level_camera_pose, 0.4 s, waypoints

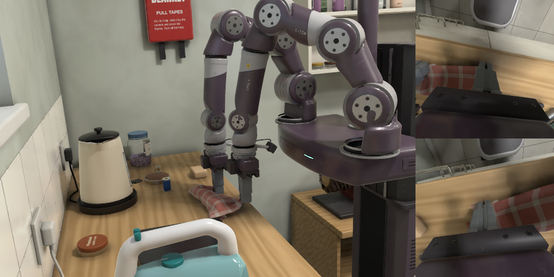R 3 463 1174, 1 100 0, 27 0 -96, 4. L 76 441 1044, -2 100 1, 26 2 -96, 3. Base. Camera 478, -2 25 97, 100 7 0
R501616544501600500527500404004 L519610511498600501526502404003 B500500500

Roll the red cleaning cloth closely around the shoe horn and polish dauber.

R501615544501600501527501404005 L519610511499600501527501404001
